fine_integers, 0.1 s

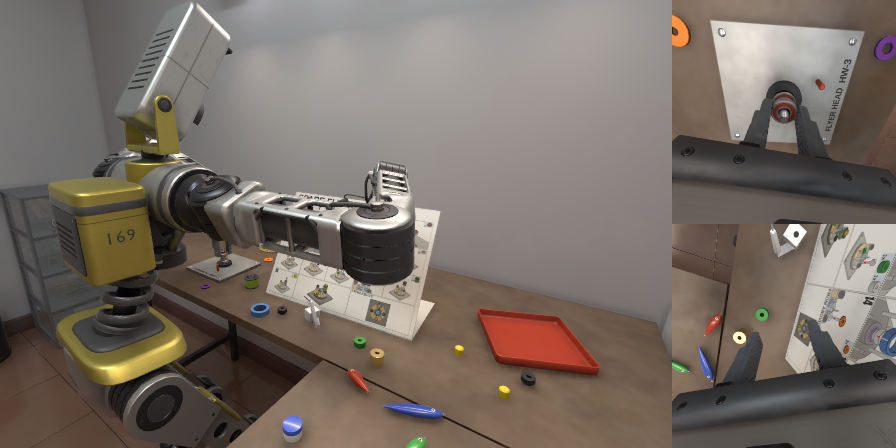R 298 -357 147, -10 14 -98, 83 56 0, 54. L 301 195 57, 0 0 -100, -100 10 0, 28. Base. Camera -273 -723 453, 75 60 -28, 63 -78 1
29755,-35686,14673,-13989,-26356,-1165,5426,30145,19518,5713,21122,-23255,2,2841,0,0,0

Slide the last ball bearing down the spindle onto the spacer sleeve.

29759,-35684,14674,-13994,-26358,-1155,5426,30149,19510,5712,21119,-23256,-8,4341,-4,2,2
